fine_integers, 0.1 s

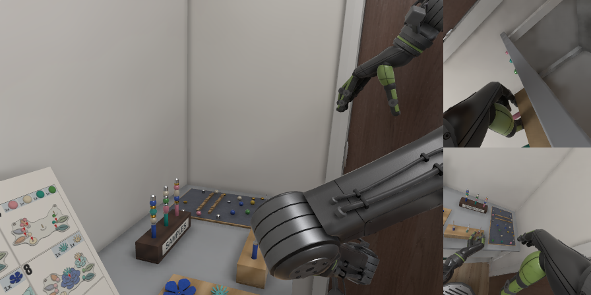R 294 43 368, 0 0 -100, 100 0 0, 96, tips 15 -12 123, 21 106 124, 4 106 125, -13 107 122, -28 104 102. L 445 183 58, 87 49 1, -49 87 -3, 13, tips 15 -27 124, 15 -67 125, 6 -43 73, -10 -40 65, -21 -39 59. Base. Camera 67 720 404, 70 -68 -21, -69 -72 3
29356,4268,36826,-22215,-22211,37,9600,1494,-1202,12307,2111,10564,12424,395,10632,12533,-1255,10667,12163,-2815,10435,10223,44518,18274,5825,-4210,15197,3766,1325,1518,-2699,12407,1542,-6743,12524,604,-4307,7301,-979,-3994,6513,-2147,-3922,5895,0,0,0

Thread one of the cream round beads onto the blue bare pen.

29331,4271,36833,-22212,-22209,26,9600,1492,-1200,12307,2112,10562,12425,393,10631,12533,-1256,10666,12164,-2816,10434,10224,42974,17351,6506,-4205,15194,3768,1312,1515,-2712,12407,1456,-6682,12469,573,-4334,7322,-975,-3971,6604,-2061,-3869,5964,2,-3,1
